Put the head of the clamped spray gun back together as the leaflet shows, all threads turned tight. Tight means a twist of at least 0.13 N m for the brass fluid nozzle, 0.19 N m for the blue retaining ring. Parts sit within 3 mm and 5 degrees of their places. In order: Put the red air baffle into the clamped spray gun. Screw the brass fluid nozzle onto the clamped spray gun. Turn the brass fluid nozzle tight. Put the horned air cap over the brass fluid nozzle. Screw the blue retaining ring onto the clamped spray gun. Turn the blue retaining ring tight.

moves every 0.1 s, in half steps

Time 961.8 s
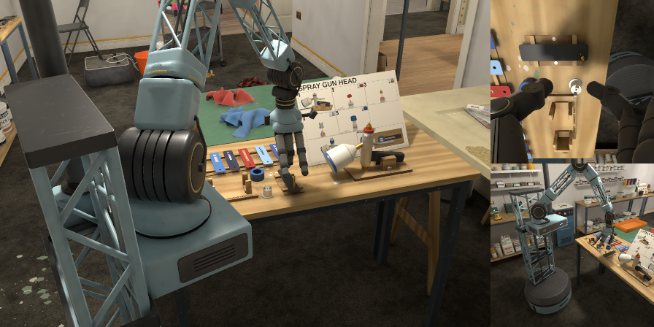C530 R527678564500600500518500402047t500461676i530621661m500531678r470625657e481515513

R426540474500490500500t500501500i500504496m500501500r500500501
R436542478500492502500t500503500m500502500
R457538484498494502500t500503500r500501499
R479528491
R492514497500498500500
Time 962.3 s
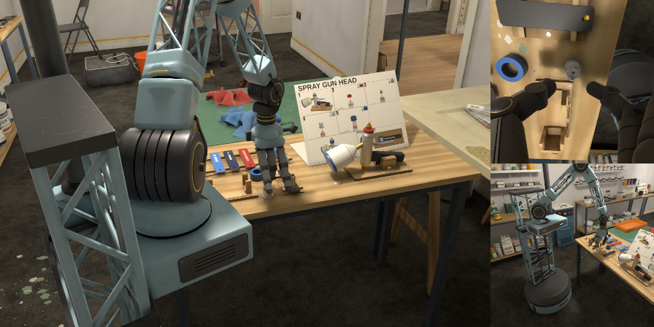C530 R513687559500600500525500403042t500465676i530620661m500531678r470623658e477517515

hold
Rr500502498
hold
R500504500
R504518497
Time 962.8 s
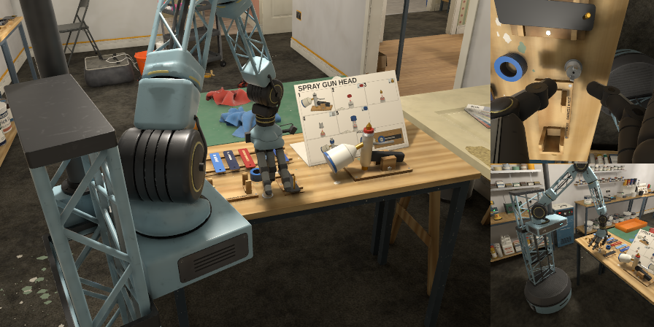C530 R513688559500600500525500403042t500466676i530620661m500531678r470623659e478518516

R506536497
R506550497
R502552498
R502544498
R502534498
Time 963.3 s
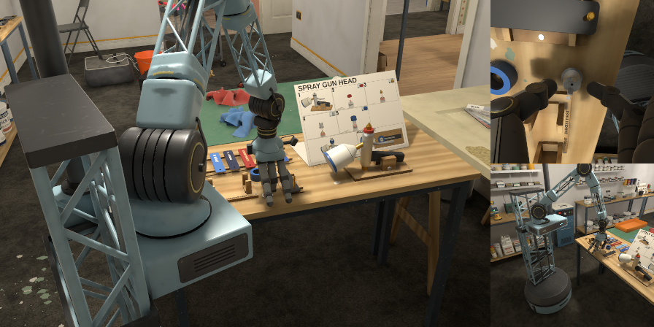C530 R514699559500600500525500403042t500466676i530620661m500531678r470623659e482525521

R500524500
R498518500
R500510500
hold
hold
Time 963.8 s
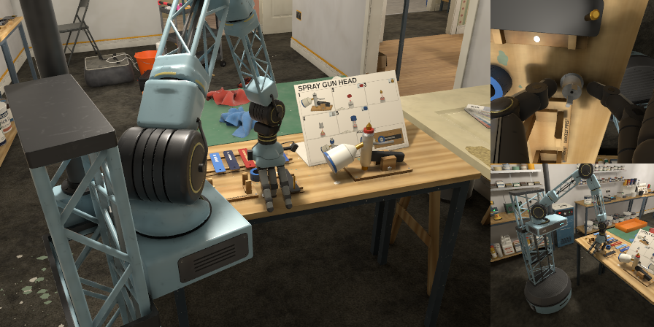C530 R514703559500600500525500403042t500466676i530620661m500531678r470623659e484528523

hold
Rr500502498
Rt500504500m500497500
R500500498500498500500t500507500m500493500
R500500500500500500500t500510500m500490500
Rt500502500i500504496m500497500r500502498
